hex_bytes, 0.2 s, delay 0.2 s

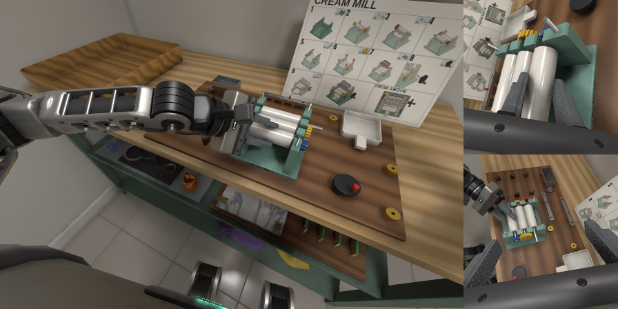R 261 20 249, -52 66 54, 52 -26 81, 110. L 82 274 290, 83 51 24, -29 75 -60, 33. Base. Head 14 50. Camera 1166, 0 77 64, 100 0 0

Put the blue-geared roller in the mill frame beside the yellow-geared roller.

800800800800800800000800800800800800800912800800800800800
